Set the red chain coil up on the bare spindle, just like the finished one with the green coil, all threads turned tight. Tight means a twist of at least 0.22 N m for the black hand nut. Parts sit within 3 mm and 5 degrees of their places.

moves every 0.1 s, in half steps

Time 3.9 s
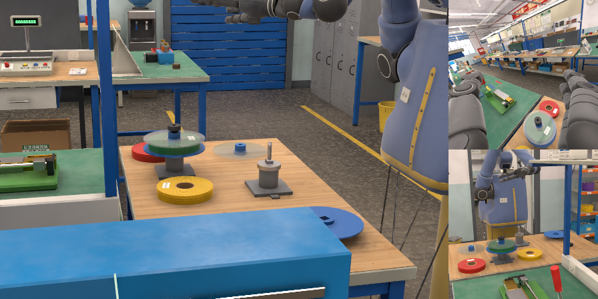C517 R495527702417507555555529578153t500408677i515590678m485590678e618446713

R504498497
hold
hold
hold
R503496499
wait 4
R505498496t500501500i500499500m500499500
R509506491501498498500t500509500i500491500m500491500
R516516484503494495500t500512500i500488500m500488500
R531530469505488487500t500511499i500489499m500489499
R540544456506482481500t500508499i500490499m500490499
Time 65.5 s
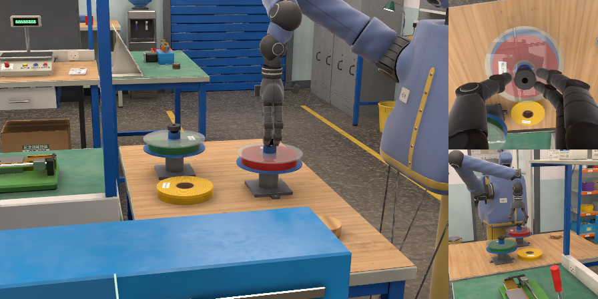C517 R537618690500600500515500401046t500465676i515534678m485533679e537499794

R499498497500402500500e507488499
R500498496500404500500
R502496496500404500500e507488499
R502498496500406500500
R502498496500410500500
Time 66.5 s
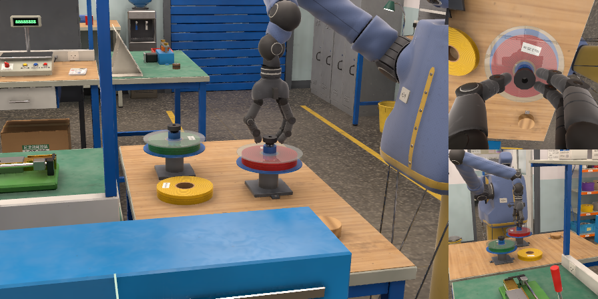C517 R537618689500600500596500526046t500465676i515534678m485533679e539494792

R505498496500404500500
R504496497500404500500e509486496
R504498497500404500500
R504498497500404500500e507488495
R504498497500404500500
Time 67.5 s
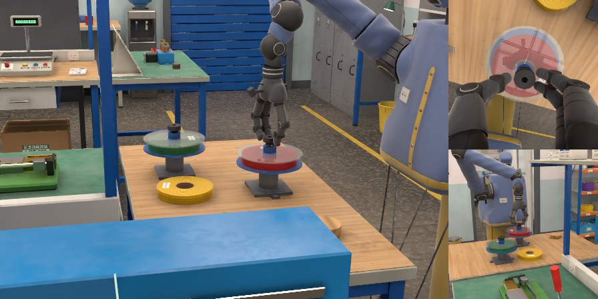C517 R538618689500600500445500583046t500465676i515534678m485533679e545485788

R504498500500404500500e511486497
R504496500500404500500
R504496502500402500500e513486498
R502498501500410500500t500504500i500497500m500494499
R503498499500440500500t500512500i500489500m500487499
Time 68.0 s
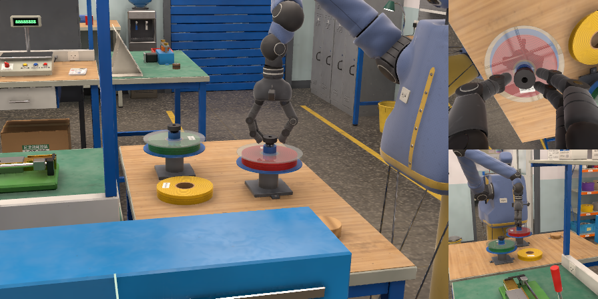C517 R538618689500600500400500510045t500466676i515534678m485532678e549481786

R503498499500474500500m500487499
Rt500503500i500493500m500500499
Rt500507497i500497498m500494497
Rt500514495i500491497m500488496
Rt500517494i500489496m500485496
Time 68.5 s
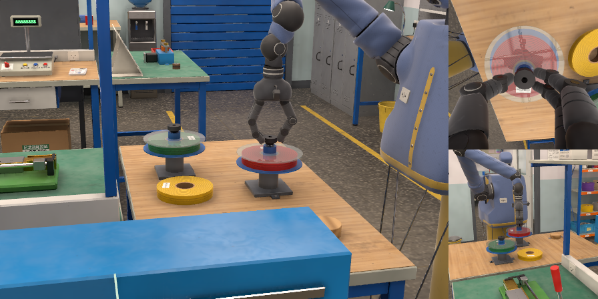C517 R538618689500600500400500498036t500471677i515529678m485529678e549480786

R503498499500502500500t500513496i500491498m500488497
R504496497500516500500
R504496497500534500500e495506504
R502498496500560500500
R502498496500584500500e487516507
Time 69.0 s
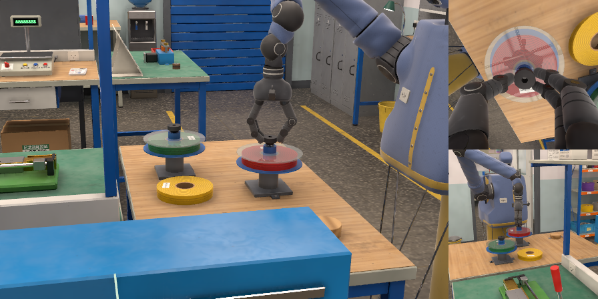C517 R538619689500600500403500523035t500472676i515529678m485529678e548481787

R502498496500596500500t500514495i500490497m500487496
R502498496500598500500t500516494i500488496m500485496
R502498496500598500500t500519493i500486496m500483495e485520506
R500498496502596501500
R501498498502596501500m500484495
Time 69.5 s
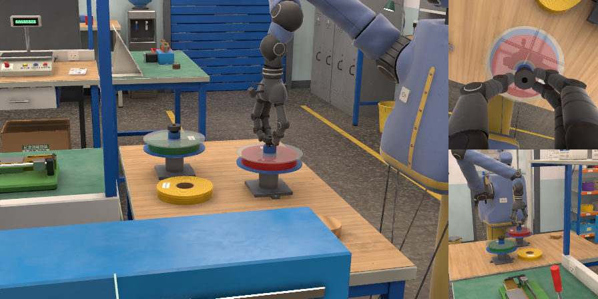C517 R538619689500600500457500591034t500472676i515529678m485528678e545486788

R501498498500596500500e487520511
R501498498500596500500
R500498500500598500500e490518510
R500498500500598500500
R500498500502596501500
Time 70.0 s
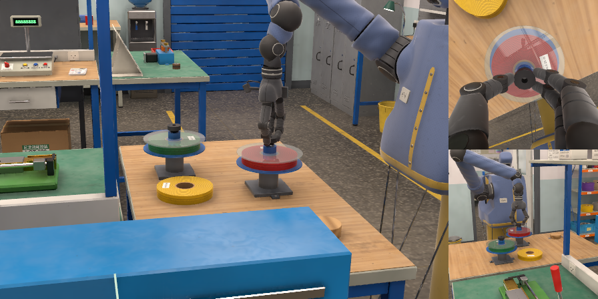C517 R537619689500600500545500589034t500472676i515528678m485528678e542490791

R500498500502596501500e487518507
R502498501500598500500
R502498501500596500500e490518510
R502498501500596500500
R502498501502596501500e492514507
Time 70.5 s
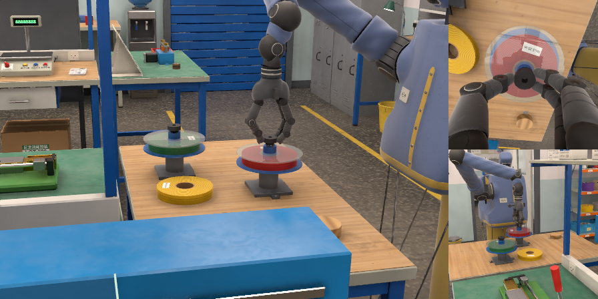C517 R537619689500600500598500520034t500472676i515528678m485528678e539495792

R502498501502598501500
R504498502502598501500e490518506
R504498502500596500500
R504498502500596500500e491516509
R504498500500596500500
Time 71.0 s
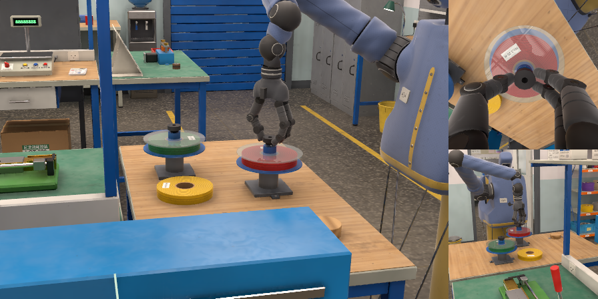C517 R537619690500600500576500435034t500472676i515529678m485529678e537499794

R504498500502596501500e491516504
R504498500501596498500
R504498500500596500500e493516505
R504498500502596501500
R505498498502598501500e492514502
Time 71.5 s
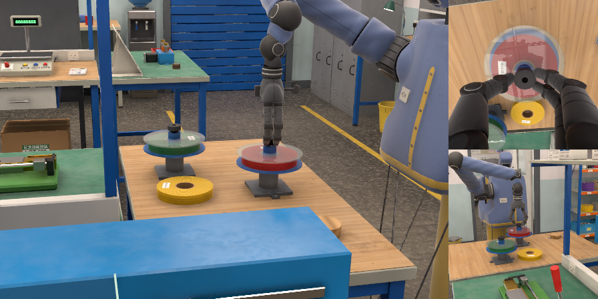C517 R537619690500600500497500400034t500472676i515529678m485529678e535502795

R505498498500598500500
R505498498500596500500e493516505
R504498497501588498500t500513496i500490497m500488497
R504498497500556500500t500504499i500497499m500497499e503496499
R503498499500522500500t500499500i500501500m500501500
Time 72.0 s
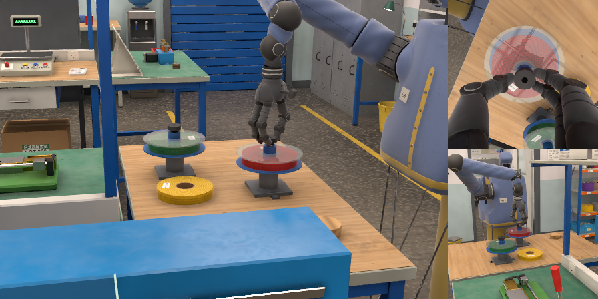C517 R538619690500600500427500431035t500472676i515529678m485529678e534504795

Rt500498500i500502500m500502500e506490501
R503498499t500497500i500503500m500503500
Rt500497500i500503500m500503500
Ri500503500
R504498497500498500500t500498500i500501500
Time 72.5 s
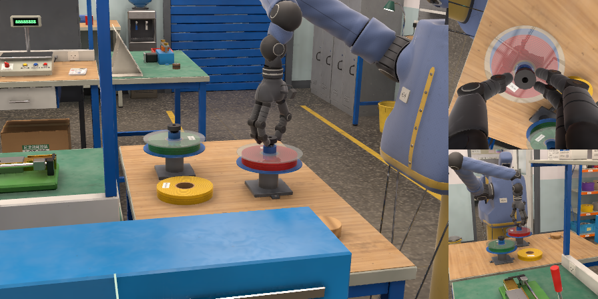C517 R538619690500600500426500433043t500468676i515533678m485533678e535503795

R502498496500484500500t500498500
R501498498500464500500t500498500
R500496500500436500500e504494500
R502496501500414500500
R501498498499404502500e507488499
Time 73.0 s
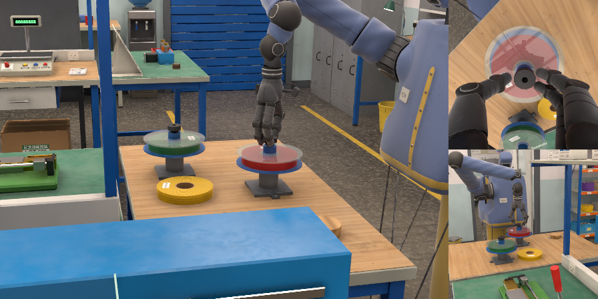C517 R538619690501600500462500408046t500465677i515534678m485533678e535501795

R500498500499402502500
R501496498500404500500e507488499
R501498498500404500500
R499498497500404500500e506490497
R499498497500402500500
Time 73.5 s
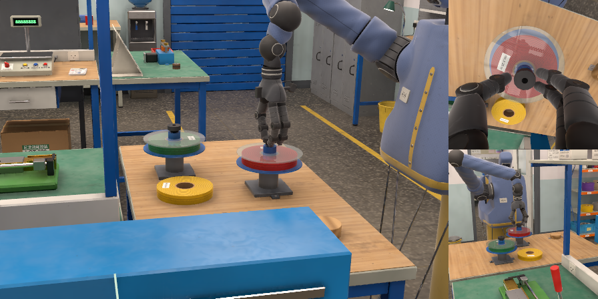C517 R537619690501600500549500413046t500465677i515534678m485534678e537497794

R500496496499404502500e509486496
R502498496499404502500
R502498496500404500500e507488495
R502498496500404500500
R502496496500404500500e506488497
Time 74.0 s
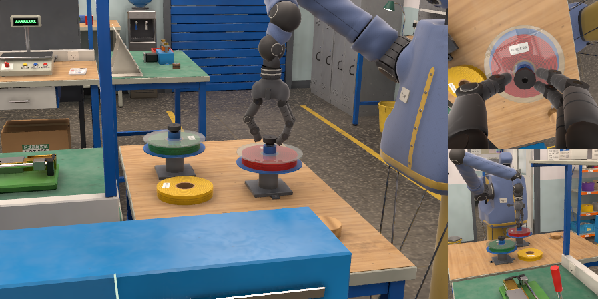C517 R537619689500600500599500485046t500465677i515534678m485534678e540493792

R504496497500404500500
R505496496499402502500e509486496
R505498496499402502500
R504498497500404500500e510486494
R504498497500404500500
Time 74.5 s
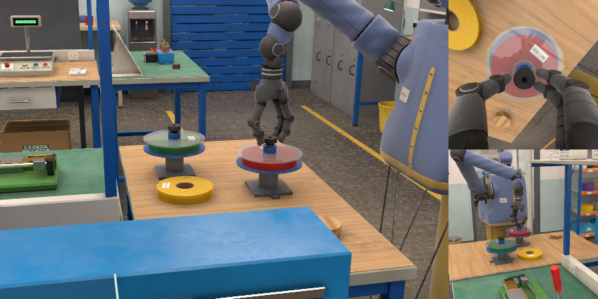C517 R537619689500600500573500568046t500465677i515534678m485534678e542489790

R505498496500404500500e509486496
R504498497500404500500
R504496497500404500500e508486498
R504496497498404499500
R505498498500402500500e511486497
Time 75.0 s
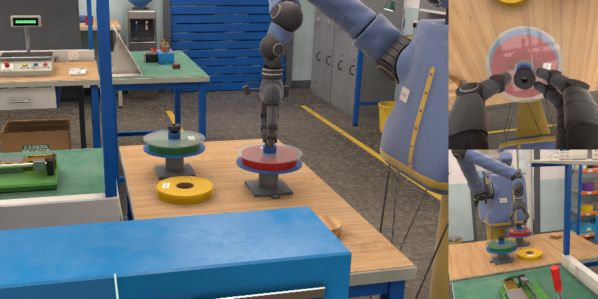C517 R537619689500600500492500600046t500465677i515534678m485534678e545485788

R505498498500402500500
R505496498500404500500e512484495
R504496500498404499500
R504498500498404499500e510486499
R504498502499404502500
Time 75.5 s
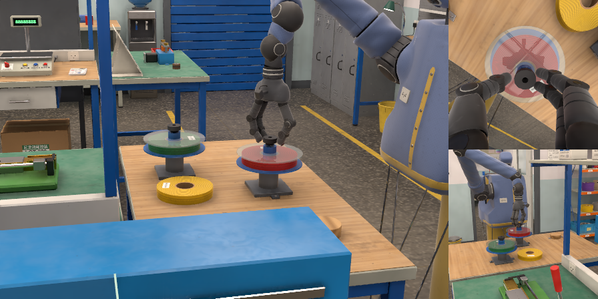C517 R538619689501600500417501555046t500465677i515534678m485534678e549480786

R502498501499404502500
R504498500500414500500t500506500i500495500m500494500e512488495
R503498499500448500500t500512500i500488500m500488500
R503496499500480500500t500512500m500488500
Rt500501500i500499500m500498500
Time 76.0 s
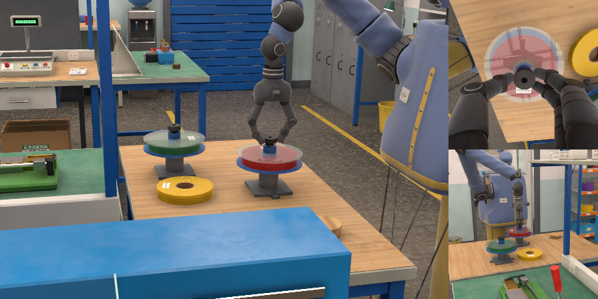C517 R538619689500600500400500498036t500471678i515529679m485529679e552477785

Rt500508497i500495498m500493497
Rt500516494i500489496m500488495
Rt500520492i500485495m500484494
hold
Rt500520493i500484495m500483495
hold
R502494501
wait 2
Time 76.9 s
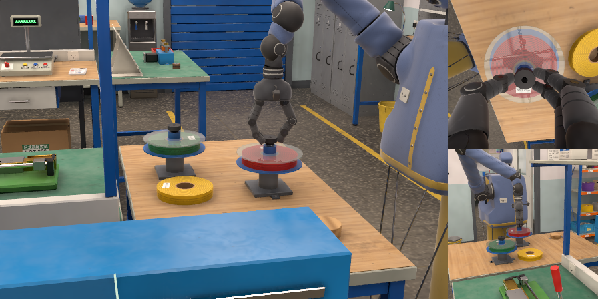C517 R538619689500600500400500499034t500472677i515528678m485528678e551477785

R503494499500514500500
R503494499500534500500
R501496498502562501500
R501496498502586501500e486514504
R501496498500596500500
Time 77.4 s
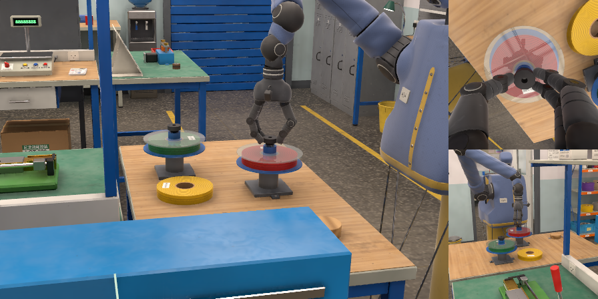C517 R538619689500600500408500539034t500472677i515528678m485528678e550479786

R501496498500598500500e485518510
R501496498500598500500
R501496498500600500500e487518507
R501496498500598500500
R501496498502598501500
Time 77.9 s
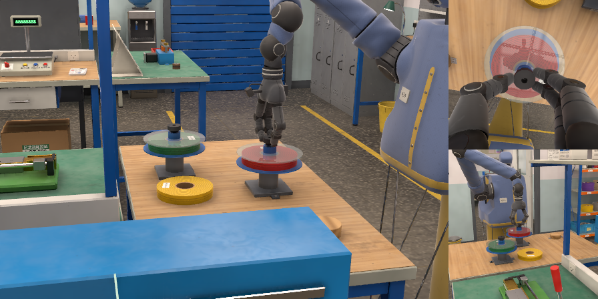C517 R538619689500600499474501596034t500472677i515528678m485528678e546484788

R500496500502598501500e487520507
R500496500500598500500
R500496500500598500500e487518511
R500496500501598498500
R500496500500596500500e489516508
